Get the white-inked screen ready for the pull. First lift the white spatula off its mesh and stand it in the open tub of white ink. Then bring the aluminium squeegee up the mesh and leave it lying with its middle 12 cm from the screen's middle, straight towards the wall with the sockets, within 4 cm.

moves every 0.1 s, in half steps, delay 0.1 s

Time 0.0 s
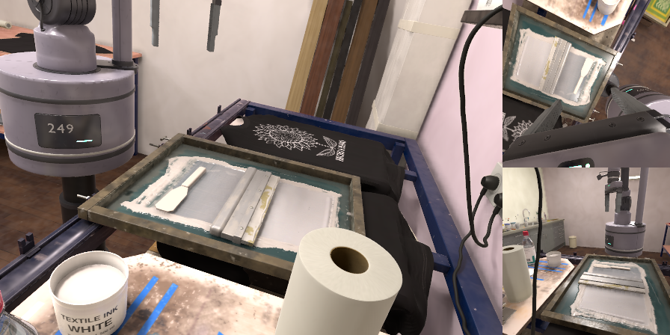C526 R466533446500600500408500461110e397437476

hold
R499506501500496503500
R500516503500488506495
R502526507499480510500
R502534510499472516491
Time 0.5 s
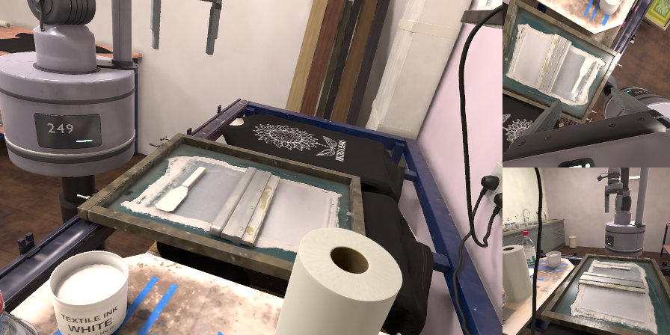C526 R466536447497600500411497455107e399437475

R503538511499468518500
R503540511499468516496
R502540510499468516500
R500538508499468518496
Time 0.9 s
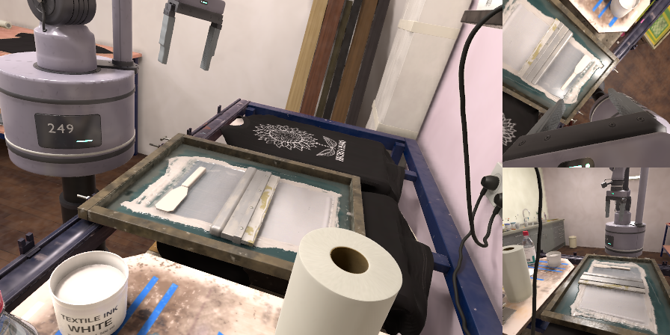C526 R466544449484599496425486435097e408440473

R502540510499468518500
R504540510499468516497
R503538508499468516500
R502538510499468516496
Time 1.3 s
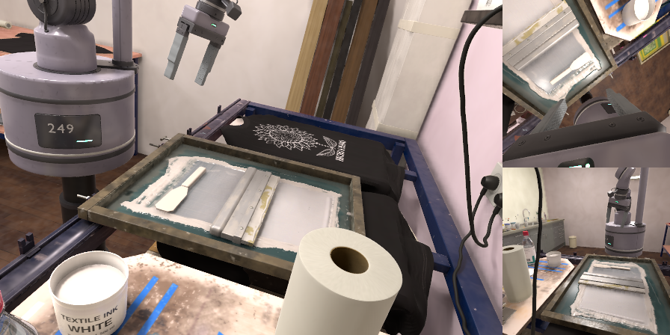C526 R467553451472596490446476419090e419444473

R502540510499468516500
R503540508500468517496
R504538507499468518500
R504538507498468517496
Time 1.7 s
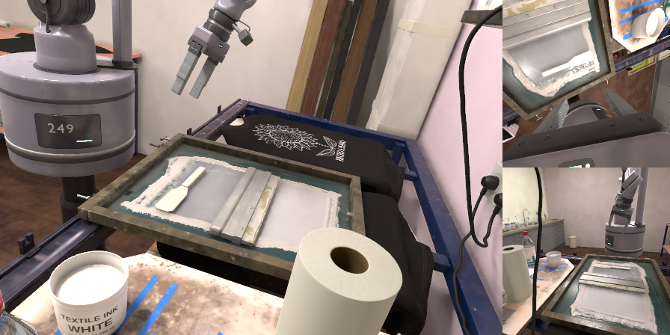C526 R467562453463591481472470409082e430449474

R504540510499468516500
R504540510499468516497
R504538507499468516500
R504538507500468517496
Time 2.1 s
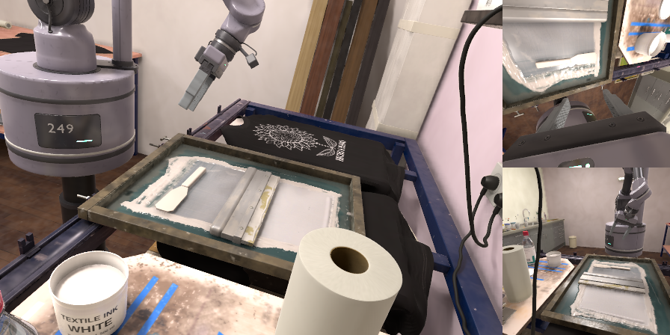C526 R468571455457585470500467406075e439456478

R504538507500468517500
R506538508499468516496
R506540508499468516500
R506540508499468516497
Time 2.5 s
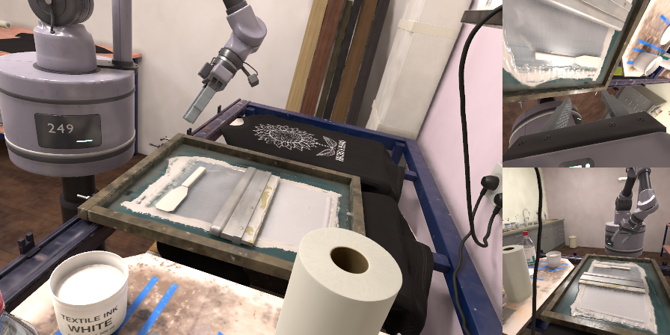C526 R469580457455579459527468409067e448464483

R506538508499468516500
R506538508499466516496
R506538508500466517500
R507538507500468517496
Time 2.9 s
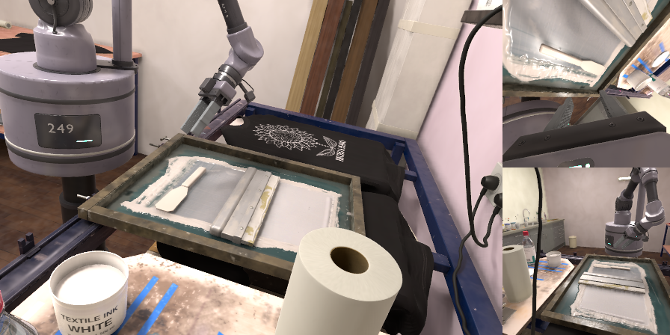C526 R471588459457573446553473420060e454472489

R507540507499468516500
R509540508499468516496
R509538508499468516500
R509538508499468516497
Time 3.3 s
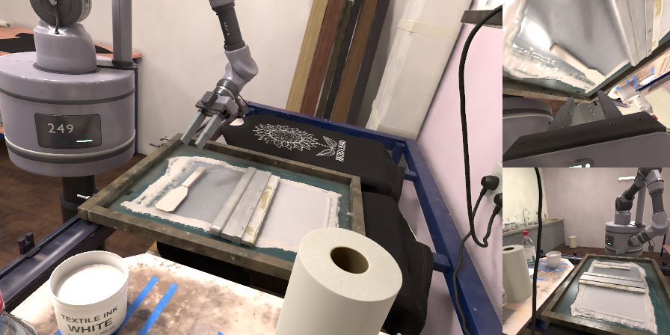C526 R472597460462567436575481436052e459481496

R509538508500466517500
R509540508499466518496
R507538510499468516500
R507530507500476511500
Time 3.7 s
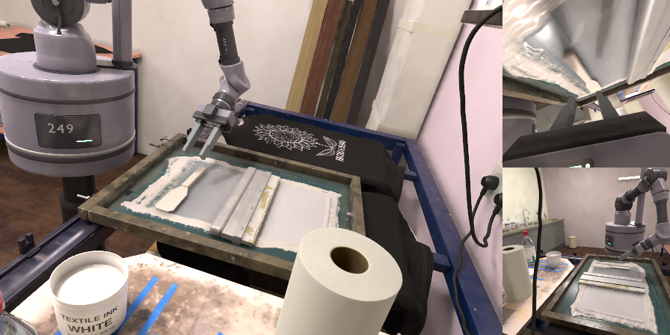C526 R474606462471561426590492458045e462491502

R503514503500488506500
R501504501
hold
hold
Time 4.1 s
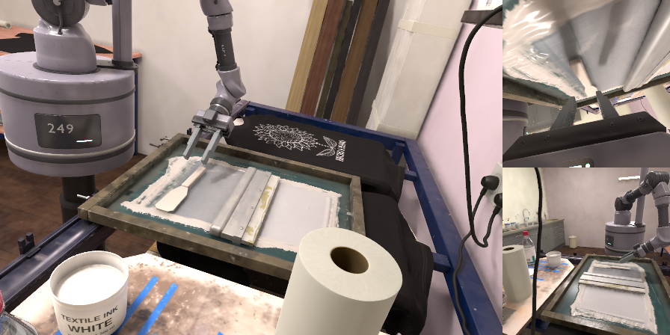C526 R475609463475560424594496465045e462495506

hold
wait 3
R501506493504496501500
R501516487510492501500
R500524483513488501500
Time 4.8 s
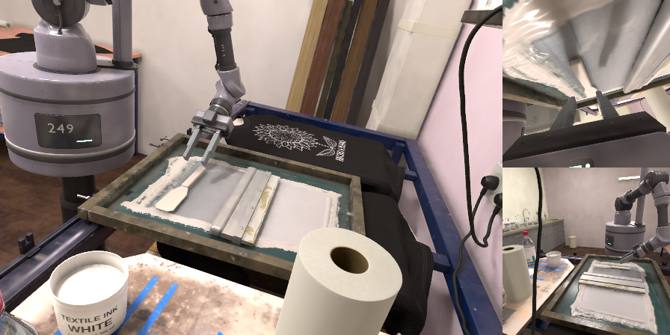C526 R475610462476562425594497467045e462494505

R500528483511488503500
R500532489507492501500
R500534494506496500500
R501532499
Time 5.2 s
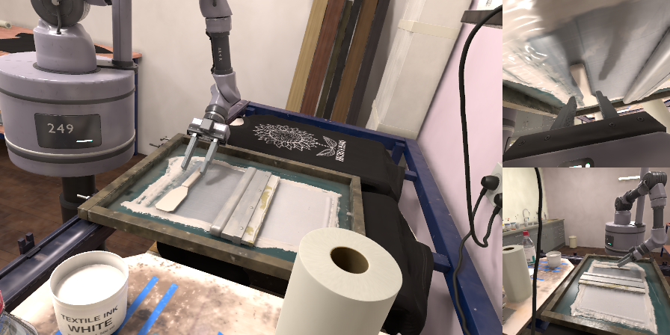C526 R475618459480567428596500474045e464496502

R500526500
R499516501
hold
R500500500
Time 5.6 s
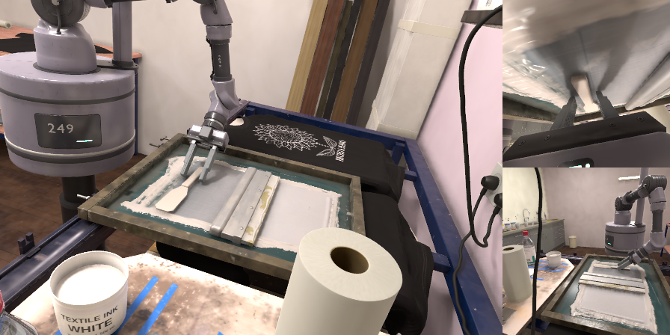C526 R475621459480567429597500474045e465499502

R500500500500500500460
R500500500500500500460
R500500500500500500460
hold
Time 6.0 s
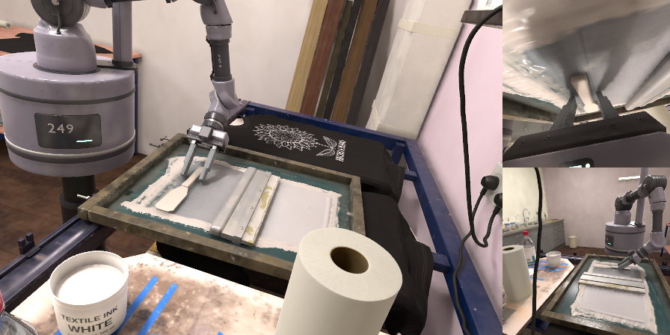C526 R475621459480567429597500474045e465500502

R500500500500500500460
R500500500500500500477
R500496500
R500480500
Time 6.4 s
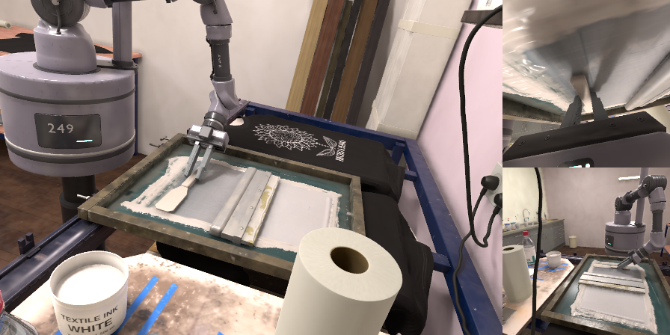C526 R475621459480567429597500474022e465499502

R500462500
R500458500
R500466500
R500482500
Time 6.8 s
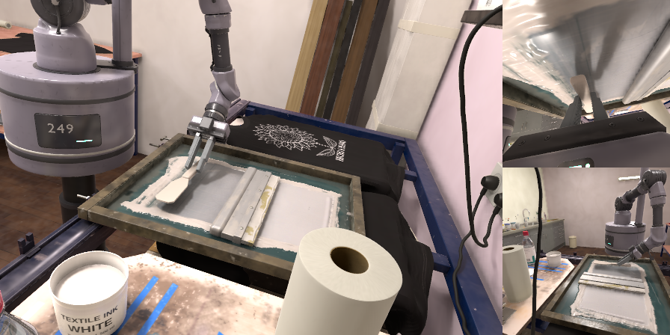C526 R475614459481568429597500474022e463493501

R500494500
hold
hold
R497488480504500498500
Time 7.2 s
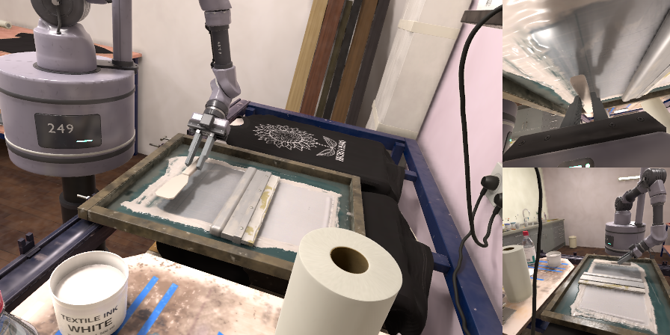C526 R475612459480567429597500474022e462491501

R493476458511502500500
R489464439518504498500
R487454424521504498500
R485450420524504498500
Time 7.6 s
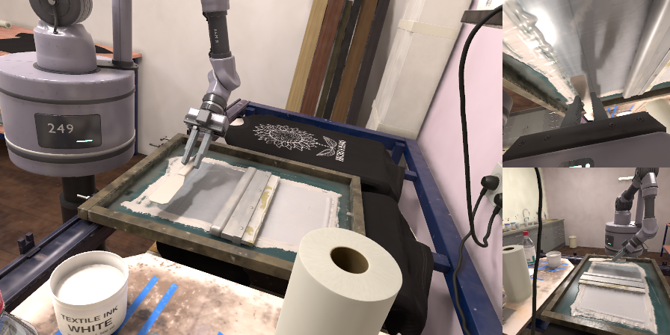C526 R473606449480575437596502472022e460482491

R484450418524504498500
R485448417523504499500
R485448417524504501500
R485448417523504499500
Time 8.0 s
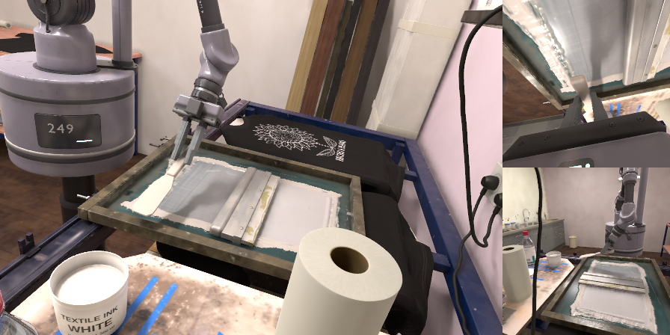C526 R470595430480586454595507471022e450467471

R485448417523504499500
R485448417524504498500
R487450415523504497500
R488452414521502495500
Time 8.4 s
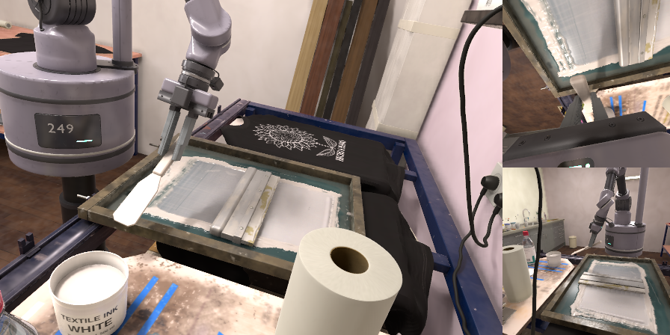C526 R467583411480594472594511469022e437459456

R487456413520500494500
R487460410518498490500
R488464408517496485500
R489468410514496486500
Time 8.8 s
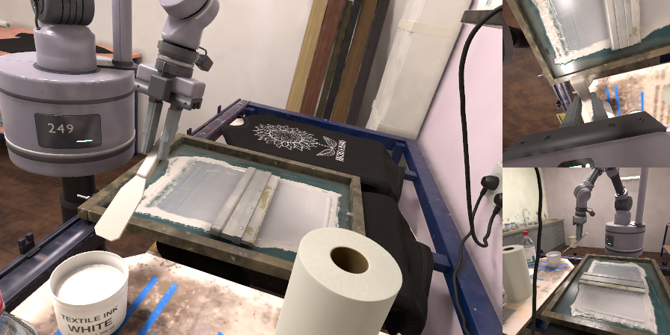C526 R465574392487598488595509471022e428458444

R491472417510496484500
R493482435507496487500
R495488456504498490500
R498494479
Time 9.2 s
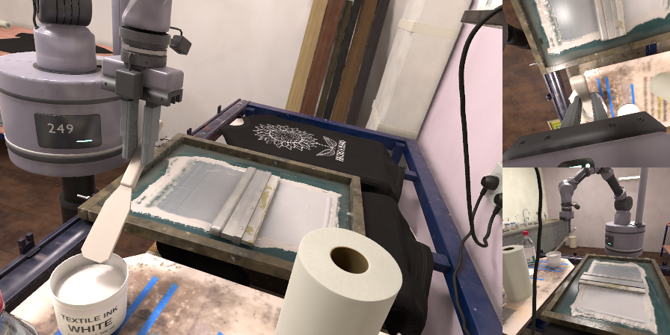C526 R463568375497600496596502474022e422461434

hold
hold
hold
hold
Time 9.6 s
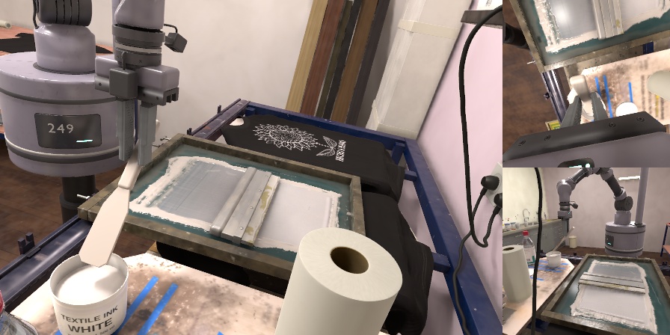C526 R463568374499600496596500474022e421462432

R500500500
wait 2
R497520492
R495540482501498499500
R492554473
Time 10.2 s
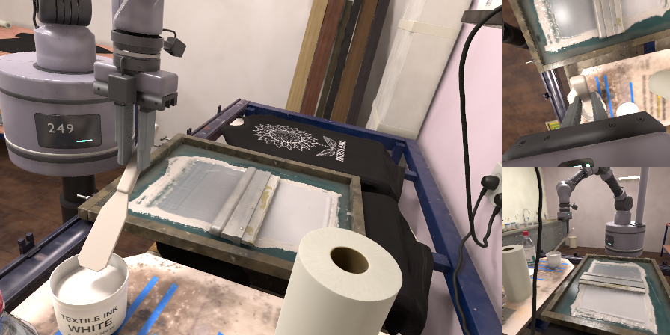C526 R462571373499600496596500474022e422463431

R489560471
R492562470
R492560473
R492550476
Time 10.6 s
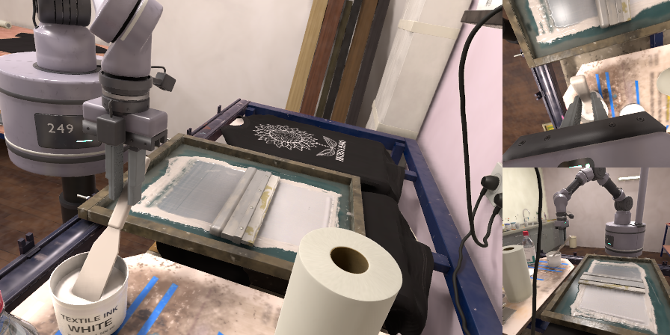C526 R461584366499600497597500474022e424471424

R494538480
R497526486
R496520490500500500522
R497510494
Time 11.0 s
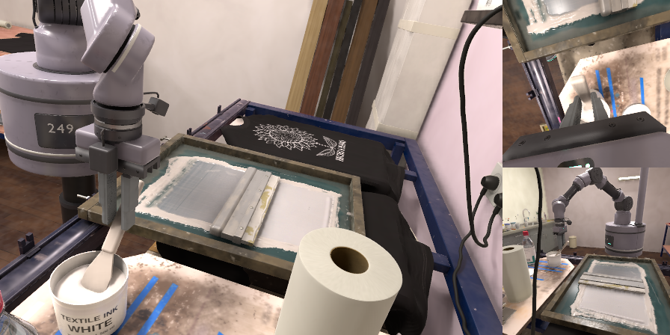C526 R459592362499600497597500474023e424477419

hold
hold
hold
hold
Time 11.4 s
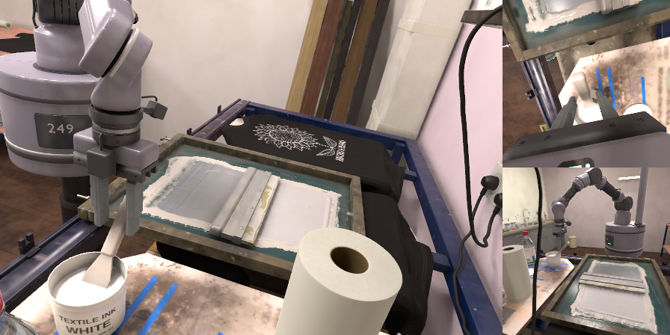C526 R459593362499600497597500474044e424478419

R501476499
R501450501500502500500
R505430515500508500500
R512424531500516500506
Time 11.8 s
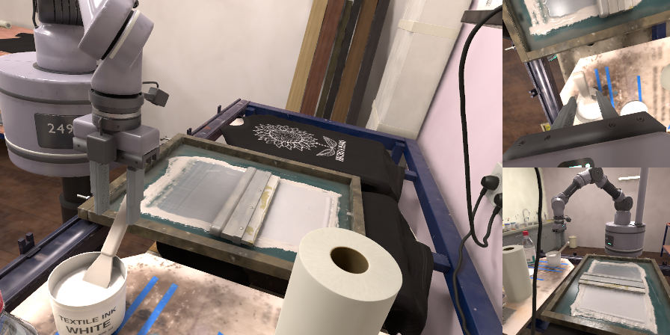C526 R459585362499600496596500473044e424475420

R522446549503526500500
R528476563503534500511
R531492569503536500500
R531496571503538500516
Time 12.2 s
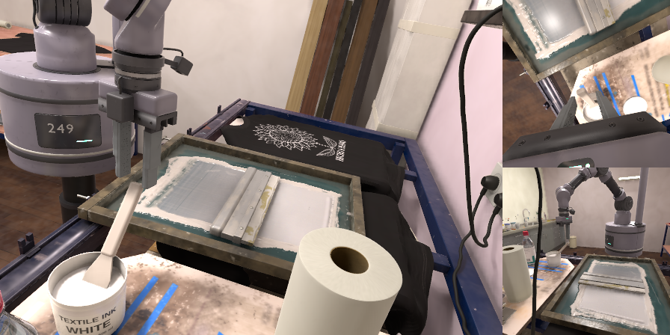C526 R464576374499600497588499453052e423466429

R530502570501538499500
R530510570501536499506
R530520570503536500500
R531528569503538500505
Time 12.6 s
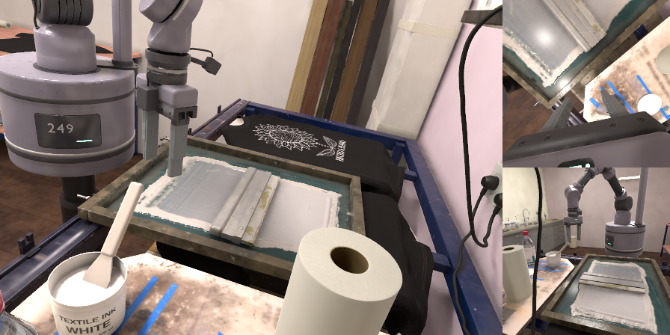C526 R471577390499600497571499430066e426462437

R530536570501538499500
R530540570501536499505
R530542570501536499500
R531544569501538499506
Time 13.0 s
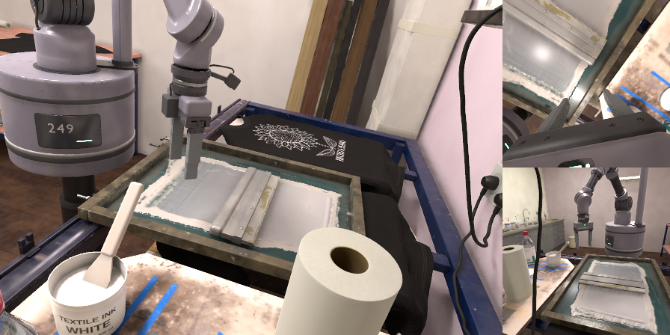C526 R479586407499600498545499411076e434463443

R531544569501538499500
R530542570503536497505
R530542570503536497500
R530544567501538499506
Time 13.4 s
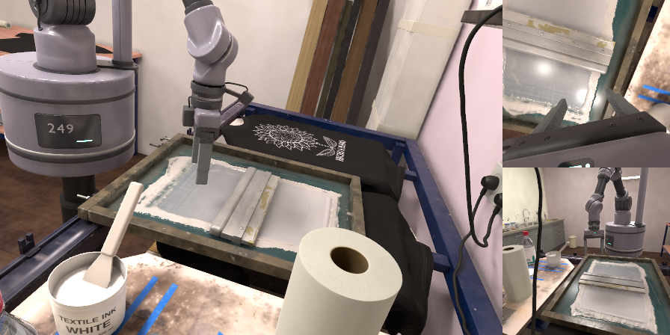C526 R484595421499600499521499402087e440466447

R531544569501538499500
R530542570501536499504
R527542567503534497500
R527538562503532497500
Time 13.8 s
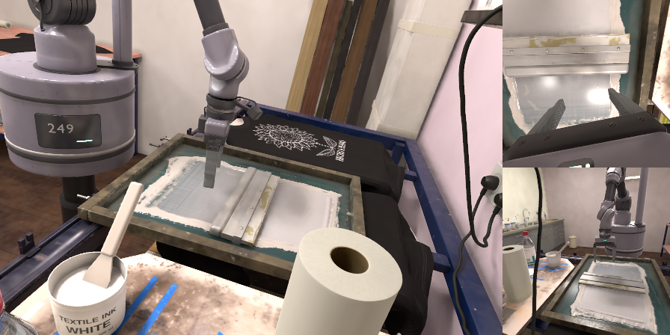C526 R491605436499600499493499400097e448471454

R522530546501526499500
R515520531501516499500
R507508515501508499500
R502502504501502499503
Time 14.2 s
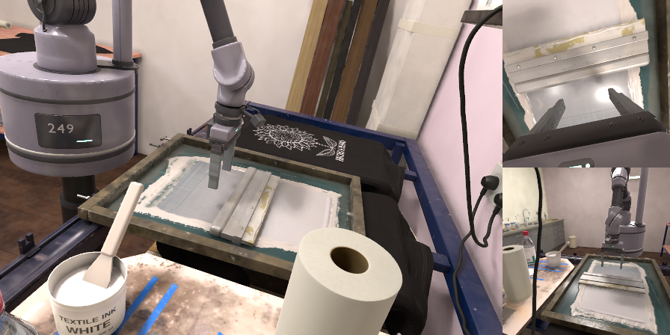C526 R495610445499600500476500403097e453476459

hold
hold
hold
hold
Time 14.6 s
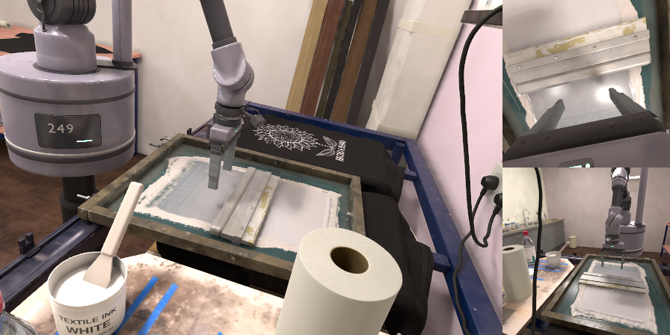C526 R495610446500600500476500403100e453476459

hold
hold
hold
hold
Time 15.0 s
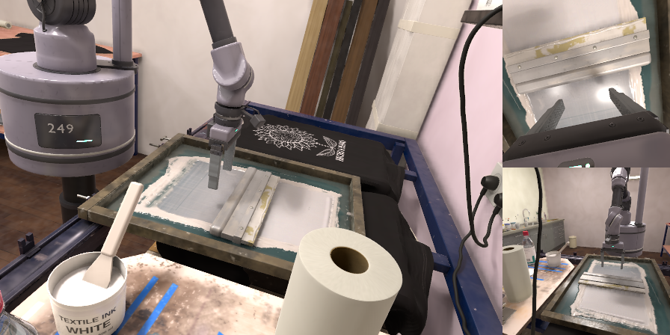C526 R495610446500600500476500403100e453476459

R501522499
R503542497
R508548497
R513544495
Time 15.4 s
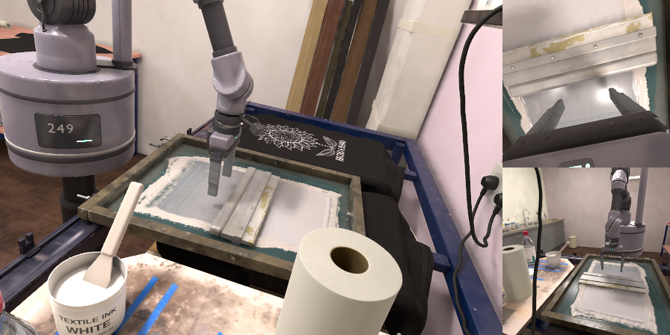C526 R496616445500600500476500403100e455479458

R518528495499500499500
R525510494
R535502495
R544500498
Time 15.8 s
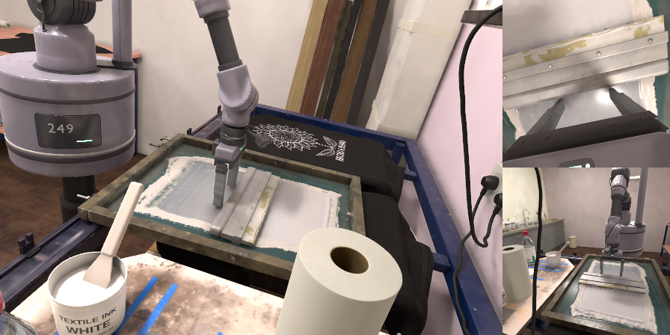C526 R500622444500600500476500403100e459486457

R552500500
R558500500
R561500500
R562500501
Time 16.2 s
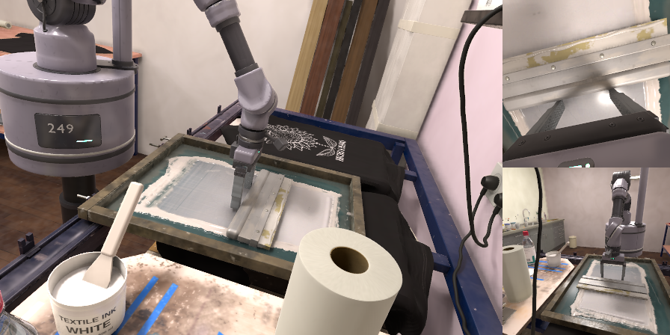C526 R512622444500600500476500403100e462492458

R562500501
R559500501
R551500502
R537498502
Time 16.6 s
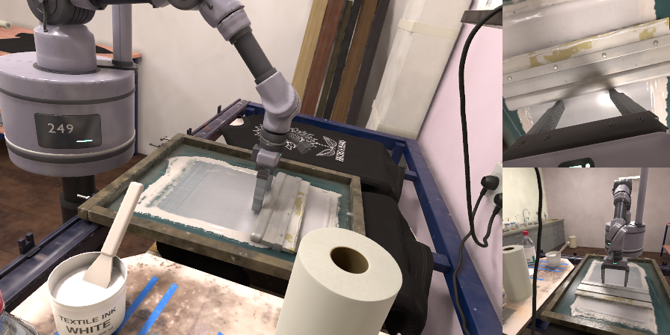C526 R526622445499600500476500403100e465502460

R509488503
R483474506
R470452508
R468436508
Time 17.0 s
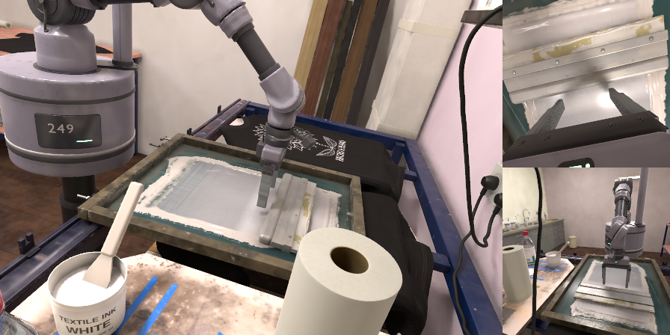C526 R526617446500600500476500403100e465502461

R469434506
R472438506
R479452505
R486468503
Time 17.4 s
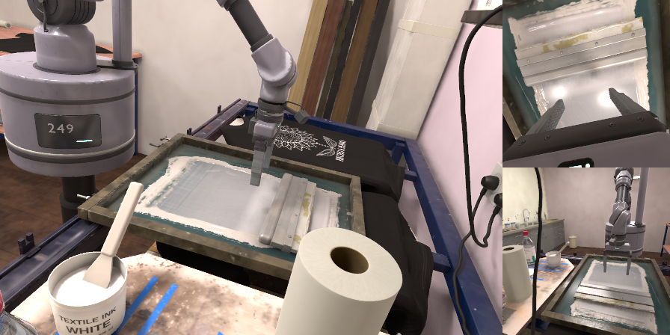C526 R520603447501600500476500403100e460486462

R493484502
hold
hold
hold
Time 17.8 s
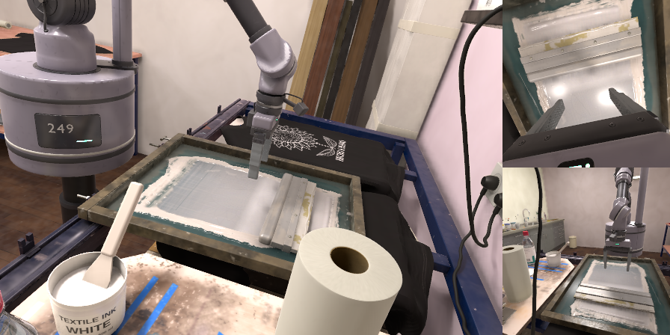C526 R518600447500600500476500403100e458482463

hold
hold
hold
hold
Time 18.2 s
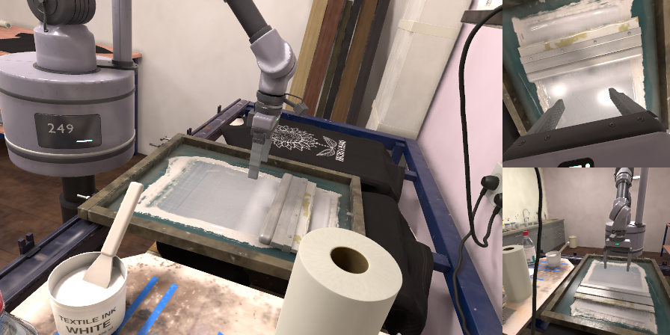C526 R518600447500600500476500403100e458482463

hold
hold
hold
hold
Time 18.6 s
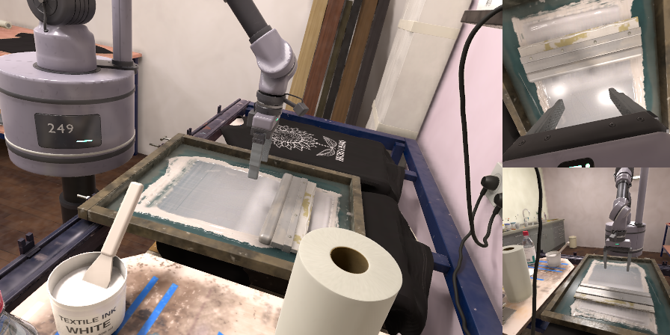C526 R518600447500600500476500403100e458482463

hold
hold
hold
hold
